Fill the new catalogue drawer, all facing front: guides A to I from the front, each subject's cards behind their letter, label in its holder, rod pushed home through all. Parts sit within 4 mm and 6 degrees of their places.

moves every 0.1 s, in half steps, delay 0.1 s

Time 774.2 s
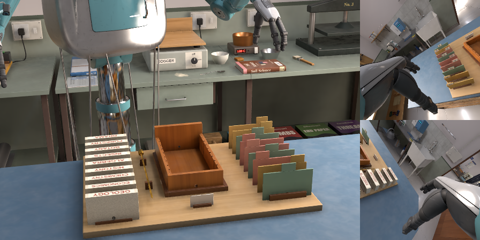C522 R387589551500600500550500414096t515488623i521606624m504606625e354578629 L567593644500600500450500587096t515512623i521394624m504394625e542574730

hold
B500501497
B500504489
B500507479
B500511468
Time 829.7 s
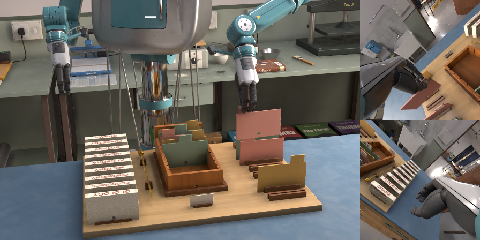C522 R414617616500600500517500402025t515527625i521566625m504567625e397591706 L542622584500600500483500598000t516460624i520447624m505448624e593549651

L400478494e440566463
L395492495502500497500
L394500496502500497500
L394500496502500497500
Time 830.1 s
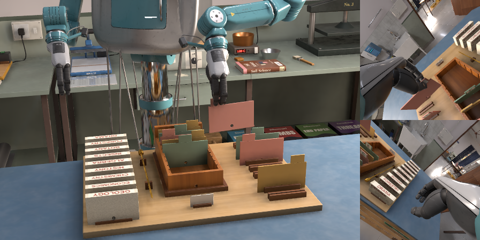C522 R414617616500600500517500401025t515527625i521566625m504567625e397592706 L521618583503600502483499598000t516460624i520447624m505448624e581561645

L395502495502500497500
L398506494502500497500
L414530496
L437556498501500498500e436524493
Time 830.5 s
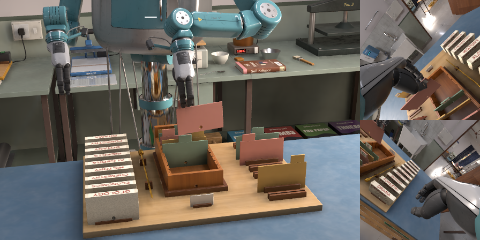C522 R414616616500600500517500401025t515527625i521566625m504567625e397592706 L499619582505600504482497598000t516460624i520447624m505448624e561573638

L468560499
L490548500
L502528501
L502510501
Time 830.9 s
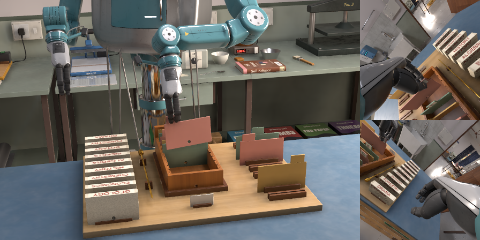C522 R414617616500600500517500402025t515527625i521566625m504567625e397591706 L493630581506600504482497598000t516460624i520447624m505448624e552577637

hold
hold
L500506503498512506500
L498514506499522512500
L500516507500518510500
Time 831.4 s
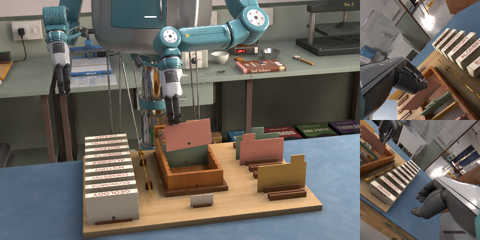C522 R414617616500600500517500402025t515527625i521566625m504567625e397591706 L493631582504600503486497599000t516460624i520447624m505448624e553577638

L500512503499506504500
L500508500
L498508499
hold
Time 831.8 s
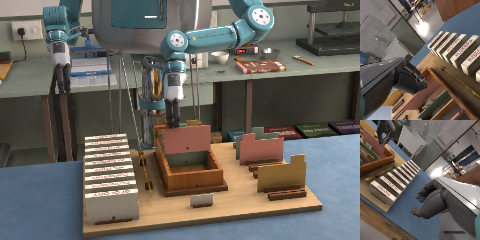C522 R414617616500600500517500402025t515527625i521566625m504567625e397591706 L493634582500600503493497600000t516460624i520447624m505448624e556577640

hold
hold
hold
hold
hold
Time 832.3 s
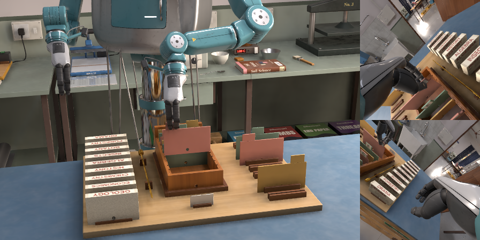C522 R414617616500600500517500402025t515527625i521566625m504567625e397591706 L493634582500600503493497600000t516460624i520447624m505448624e556577640

L500502500
L500504500
L500508500
L500510500
L500508500
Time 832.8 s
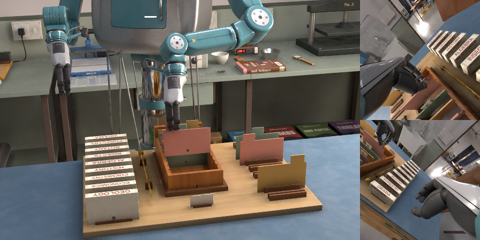C522 R414617616500600500517500402025t515527625i521566625m504567625e397591706 L493635582500600503493497600000t516460624i520447624m505448624e556577640

L500504500
L499502502
hold
hold
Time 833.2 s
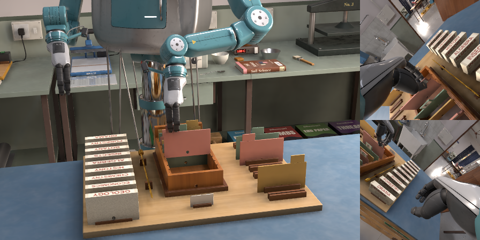C522 R414617616500600500517500402025t515527625i521566625m504567625e397591706 L493636582500600503493497600000t516460624i520447624m505448624e556578640

hold
L500518500
L498538499
L500546500
L500542500
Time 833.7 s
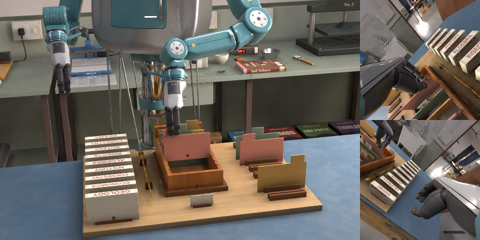C522 R414617616500600500517500402025t515527625i521566625m504567625e397591706 L493640582500600503493497600000t516460624i520447624m505448624e554579641

L500532500
L500522500
hold
L500504500
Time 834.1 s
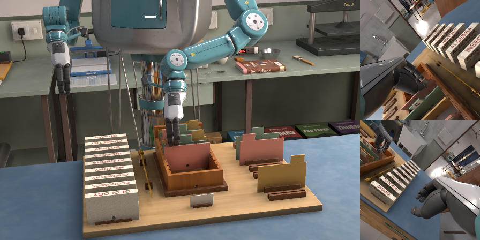C522 R414617616500600500517500402025t515527625i521566625m504567625e397591706 L493647582500600503493497600000t516460624i520447624m505448624e552580643

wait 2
Lt499497499i500506498m499500500
L500502500t500499500i500502499m499500500
L500500500t500501500i500499500m500499500
L500494500i500498500
L500470500t500501500i500498500m500498500e513490489
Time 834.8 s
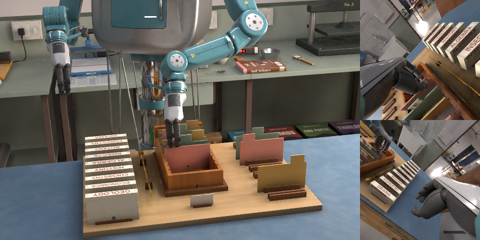C522 R414617616500600500517500402025t515527625i521566625m504567625e397591706 L493648582500600503493497600001t516462625i520445624m504447624e552581643

L510446497t500502500i500498500m500497500e523482485
L542446486500498500500t500506499i500494500m500494500e544474490
L575462476500496500500t500509500i500491501m500491501e561466498
L597482469500496500500i500493501m500492501
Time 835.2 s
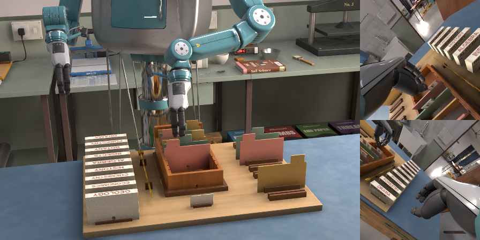C522 R413617616500600500517500402025t515527625i521566625m504567625e397591706 L498638580500600502492498600009t516465624i520441624m504442624e558577641

L605494468
L608500468500496500500m500497501
L606500467i501499500
L606500467498496499500
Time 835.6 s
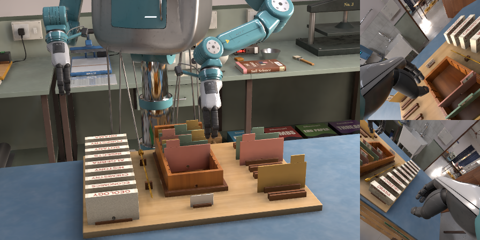C522 R414617616500600500517500402025t515527625i521566625m504567625e397591706 L520637574500600502489498599021t516471624i520436625m504435625e571569642

L608498468497496500500e545458506
L608500468497496500500t499500500e540458502
L606500467500496500500
L606500467500496500500
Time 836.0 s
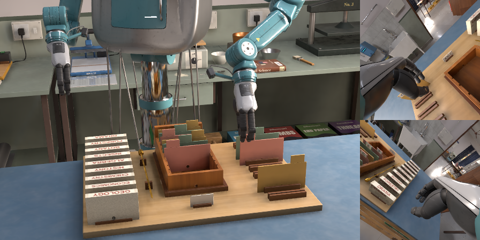C522 R414617616500600500517500402025t515527625i521566625m504567625e397591706 L543637567500600501487499599022t515472624i521435625m504435625e581561644

L606498467498496499500
L608500468498496499500
L601504470497496500500
L574532477498496499500
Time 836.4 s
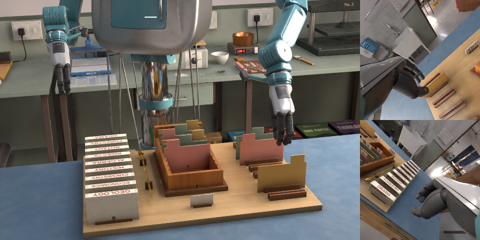C522 R414616616500600500517500402025t515527625i521566625m504567625e397592706 L566637560500600501484499599022t515472624i521435625m504435625e585555644

L542558486
L515562493
L504548498
L499528502
